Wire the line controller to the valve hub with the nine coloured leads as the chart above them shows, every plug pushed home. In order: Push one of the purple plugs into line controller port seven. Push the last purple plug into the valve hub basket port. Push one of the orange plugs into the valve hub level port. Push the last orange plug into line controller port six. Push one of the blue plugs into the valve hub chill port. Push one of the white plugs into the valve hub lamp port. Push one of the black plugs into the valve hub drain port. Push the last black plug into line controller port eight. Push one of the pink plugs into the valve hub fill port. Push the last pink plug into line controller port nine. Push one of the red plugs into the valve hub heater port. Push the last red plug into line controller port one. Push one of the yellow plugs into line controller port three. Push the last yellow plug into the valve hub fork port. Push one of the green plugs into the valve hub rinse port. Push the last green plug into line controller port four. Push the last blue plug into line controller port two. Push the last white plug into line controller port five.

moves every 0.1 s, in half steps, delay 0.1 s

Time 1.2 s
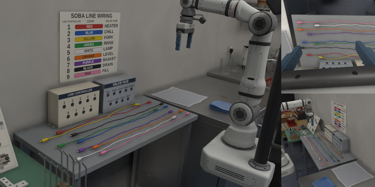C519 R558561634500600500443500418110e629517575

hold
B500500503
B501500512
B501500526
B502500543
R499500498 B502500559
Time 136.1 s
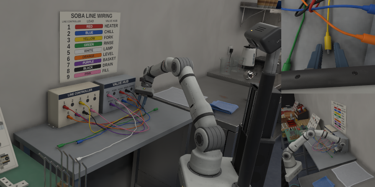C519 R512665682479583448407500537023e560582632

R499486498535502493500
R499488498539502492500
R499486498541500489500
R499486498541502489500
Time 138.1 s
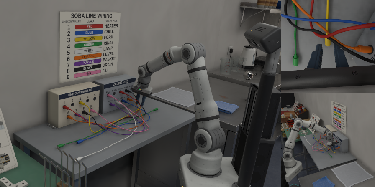C519 R512658679492598518408486537023e566559601

R498498492466496519500
R498502494468496519500
R499502498473496515500
hold
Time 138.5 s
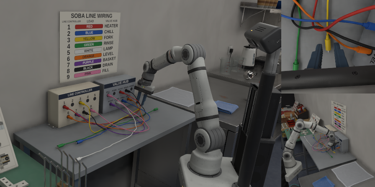C519 R511658678479598495409483538023e567562608

R500502500495500503500
hold
R500500500
hold
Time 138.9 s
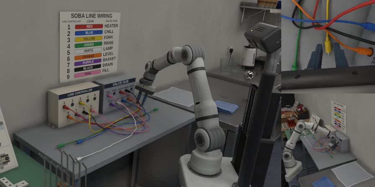C519 R511658678477597490409482538023e567563609

hold
hold
R501500498
hold
hold
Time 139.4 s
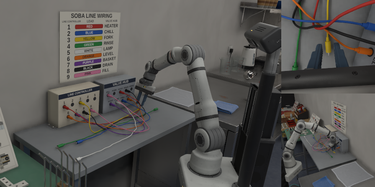C519 R511658678477597491409482538023e567563609

hold
R500496500511502495500
R501496502520504491500
R501496502529506486500
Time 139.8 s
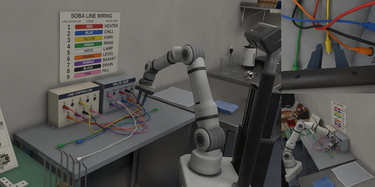C519 R511658678480598498409482538023e567561606

R502500508533508485500
R502504508535508485500
R503506505535508485500
R503506503533508485500
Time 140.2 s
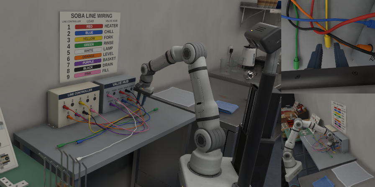C519 R512659679493596525410483539023e566558599

R501502502528506489500
hold
R498500501506500498500
hold
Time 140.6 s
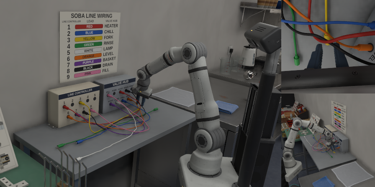C519 R512659679497594535410483539023e566558596

hold
R497510495
R496518491500498500500
R494526493
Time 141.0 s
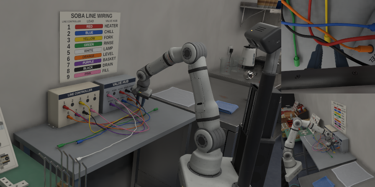C519 R511661678497594535409483539023e565558596

R496526499
R496520501
R496510501
hold
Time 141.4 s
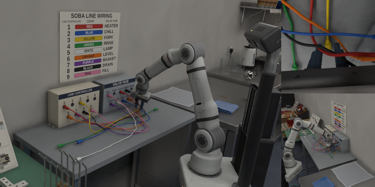C519 R510664678497594535409482538023e563559598

R500504500
R500502500499500498477
hold
hold
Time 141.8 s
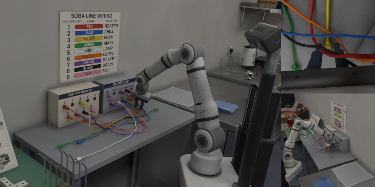C519 R510665678497594535409483538017e563559598

hold
R500502500
hold
hold
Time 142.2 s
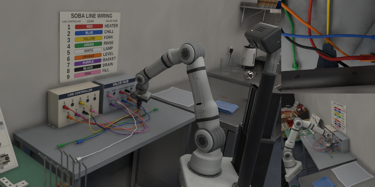C519 R510664678497594535409483538000e563559598

hold
R500500500500500500500
hold
hold
hold
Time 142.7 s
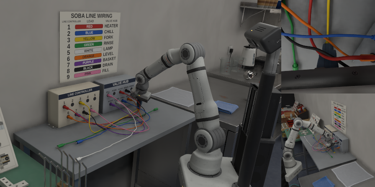C519 R510664678497594535409483538000e564559597

R499502502500500500523
hold
hold
R500502500
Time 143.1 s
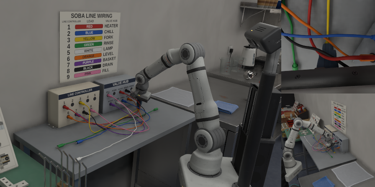C519 R510664678497594535409483538003e563559598

hold
hold
R501494502
R502482501
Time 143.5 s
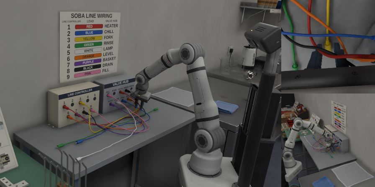C519 R510664678497594535409483538023e564559597

R504474501
R506474498
R506484498
hold
